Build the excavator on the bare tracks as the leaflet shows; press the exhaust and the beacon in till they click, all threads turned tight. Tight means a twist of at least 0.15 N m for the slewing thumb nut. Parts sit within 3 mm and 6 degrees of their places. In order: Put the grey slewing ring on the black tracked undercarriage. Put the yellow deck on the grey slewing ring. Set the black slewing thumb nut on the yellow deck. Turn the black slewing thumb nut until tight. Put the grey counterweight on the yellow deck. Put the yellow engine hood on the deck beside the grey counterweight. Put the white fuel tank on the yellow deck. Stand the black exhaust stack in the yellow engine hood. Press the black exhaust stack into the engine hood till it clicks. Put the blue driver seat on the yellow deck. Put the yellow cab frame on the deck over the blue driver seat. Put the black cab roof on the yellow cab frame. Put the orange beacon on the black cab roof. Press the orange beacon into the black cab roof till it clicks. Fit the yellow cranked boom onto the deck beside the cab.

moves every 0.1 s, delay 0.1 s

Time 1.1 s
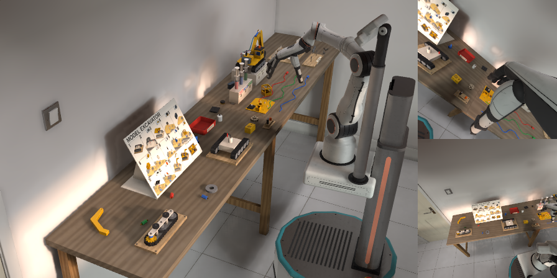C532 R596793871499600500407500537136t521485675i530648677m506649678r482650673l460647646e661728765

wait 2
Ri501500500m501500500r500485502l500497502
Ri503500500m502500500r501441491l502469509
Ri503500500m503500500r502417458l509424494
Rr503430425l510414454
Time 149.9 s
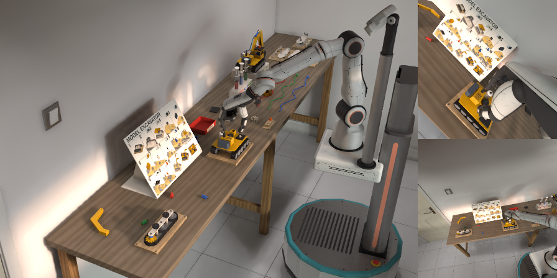C532 R526824796498600501402498522034t521528677i521604677m509562605r486557594l469556584e657726814

R503513501
R503508501
R503502501i500502501
R503495501i500502501
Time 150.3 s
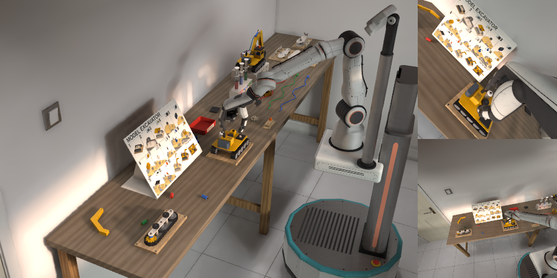C532 R526824796496600501403496522034t521528677i521604678m509562605r486557594l469556584e657726814

R502490501
R501491501
Ri500499500
hold
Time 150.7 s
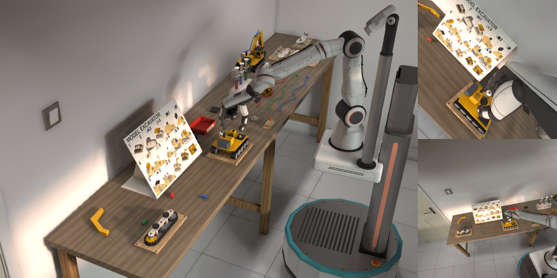C532 R527821796500600501402500522035t521528677i521607679m509562605r486557594l469556584e658726814

Ri500499499
R500499502t500503500i500495499
R496500509499503501500t500509500i500494500
R491502517499506501500t500505500i500490500
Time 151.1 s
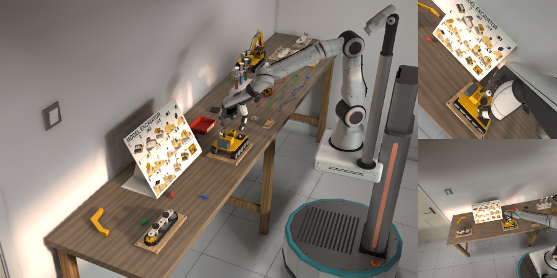C532 R526821796500600500403500523032t521529677i521603678m509562605r486557594l469556584e657726814

R484504526499510500500t500504500i500495500
R478505530498514500500t500503500i500495500
R472504528498515501500t500504500
R468503525499516502500t500502499i500497499r500500499l501500500
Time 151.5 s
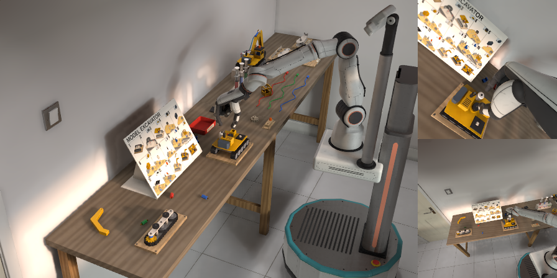C532 R520823805500600498407501536023t521535677i522597678m509562605r486557594l469556584e651727814

R466503521499517502500t501508498i501490498m500500497r500500497l501500498
R466502518499518502500t500501500i500497500m499500500r499500500l501500500
R466503516499518502500t500507499i500493499m500500498r500500498l500500499
R466506515499517503500t499497501i499505501m500500502r500500502l500500502
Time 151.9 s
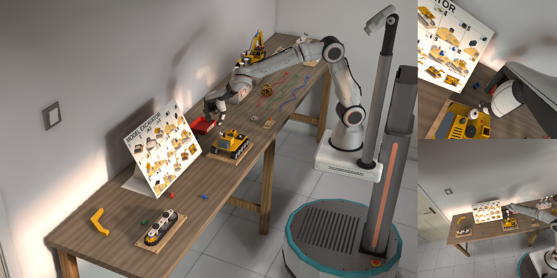C532 R503825815498600495421501561014t522541676i522590678m509562604r486557593l470556583e636732813

R467513514500517503500r500500501l500500501
R471520513500517503500
R477530510499516503500
R485535507499515503500
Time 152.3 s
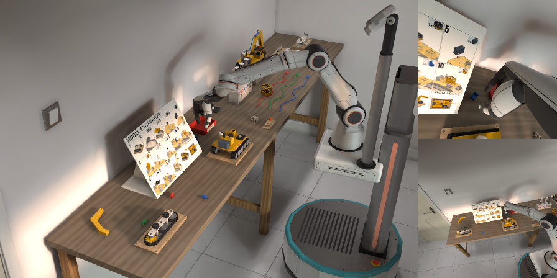C532 R489832821494600494439501579018t521539676i522594678m509562606r486557594l470556584e620741812

R492532504500512502500
R497526501500508502500
R500514500
R502504500
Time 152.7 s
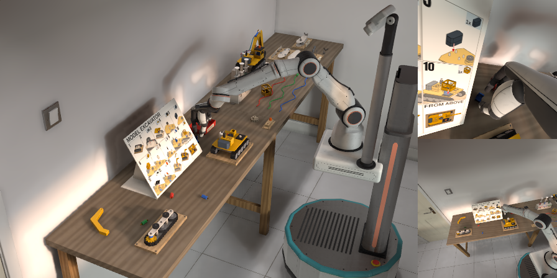C532 R486846823491599495452500588018t521539676i522594678m509562606r486557594l470556584e611748810

R501499500501500500500
R501499500
R501499500500500500500
R501500501
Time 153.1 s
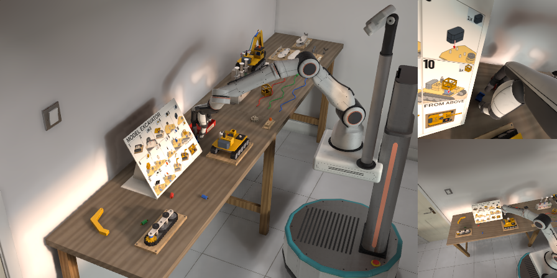C532 R486846823491599495452500588018t521539676i522594678m509562606r486557594l470556584e610749810

R497505503
R494511504500501500500
R496517503
R499518502
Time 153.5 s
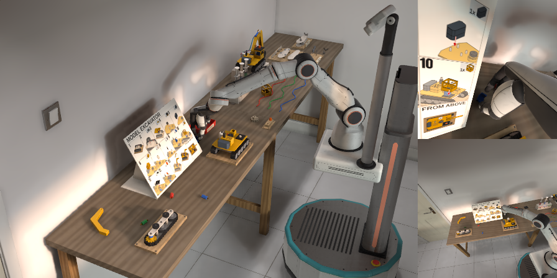C532 R484850824491599495453500588018t521539676i522594678m509562606r486557594l470556584e608751810

R501518501
R501514500
R501508500
hold
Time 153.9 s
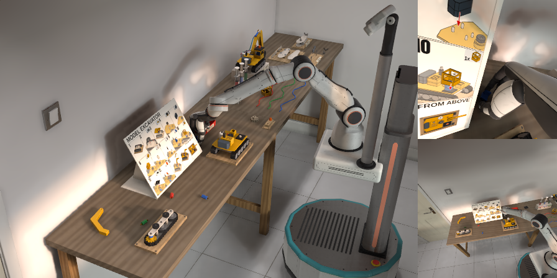C532 R484857824491599495453500588018t521539676i522594678m509562606r486557594l470556584e606753810

R502500501
hold
Rt500503500i499497500
Rt500505500i500495500
Ri500495500
Rt500505500i501494500
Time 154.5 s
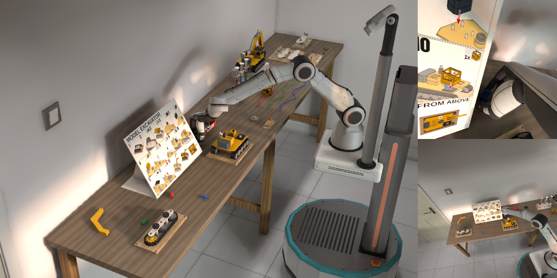C532 R484857824491599495453500588015t521540677i521592678m509562605r486557594l470556584e605753810

Rt500504500i500494500
Rt500504500i500494500
Rt500505500i500494500
Rt500502499i500498499
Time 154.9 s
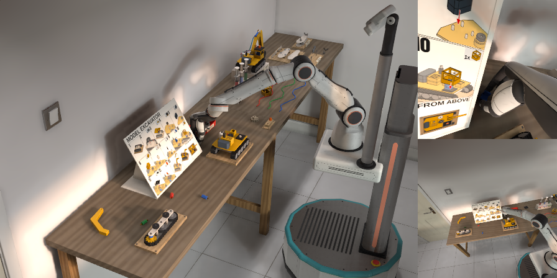C532 R484857824491599495453500588008t521544677i522585679m509562605r486557594l470556584e605753810

Rt500506498i501494498m500500498r500500498l501500499
Rt501511497i502491497m500499495r500500496l501501496
Rt501513497i502490497r500500496
Ri501490497m500500495r500500496l501501496
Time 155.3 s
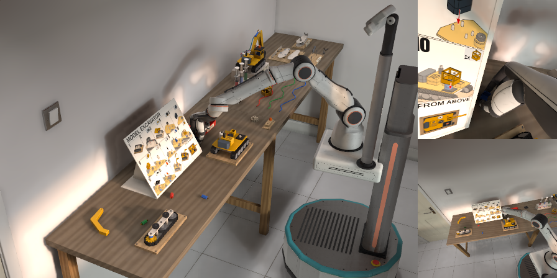C532 R484857824491599495453500588007t521544677i523583678m509562603r486557592l470556583e605753810

Ri501489497m500500495r500500496l501501497
Rr500501496l501501497
Rm500500496r500501496l500501497
R501498500m500500496r500501496l500501497
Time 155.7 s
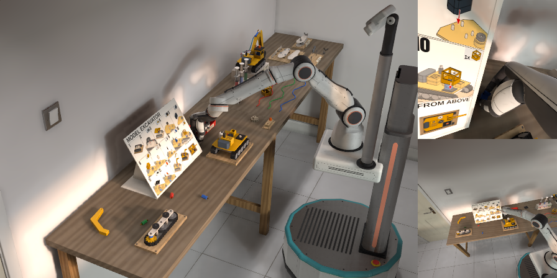C532 R484857824491599495453500588006t521545677i522583678m509562597r486557587l470557578e605753810

R501489500500499500500
R501478501500497500500m500500496r500501496l500501497
R503470501500491500500
R505470500500484500500m500501497r499501497l500501498
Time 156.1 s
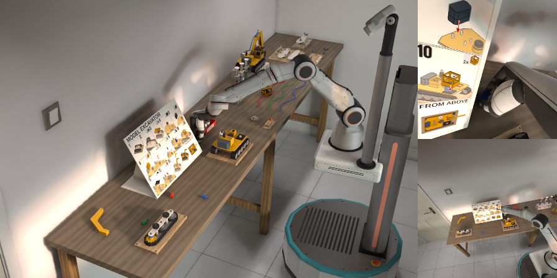C532 R484855824491599495452500588006t521545677i522583678m509562594r486558583l470558575e607752810

R506472500500481500500
R507475500499481500500m500502498r499502499l500500499
R509475499499481500500
R511477499500481501500
